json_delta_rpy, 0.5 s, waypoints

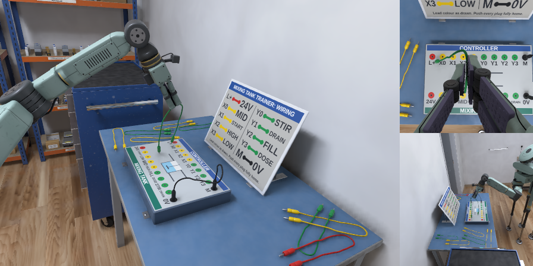R 840 81 278, 44 -16 -88, -34 -94 0, 3. Base. Camera 284 -537 560, 68 60 -43, 68 -73 6

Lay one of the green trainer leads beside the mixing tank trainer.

{"arm": {"position": {"x": -52.2, "y": -156.2, "z": -111.7}, "rotation": {"roll": 7.9, "pitch": 20.9, "yaw": 1.3}, "grip": 0.00}, "base": {"forward": -0.2, "left": 0.2, "turn_left": 0.0}}
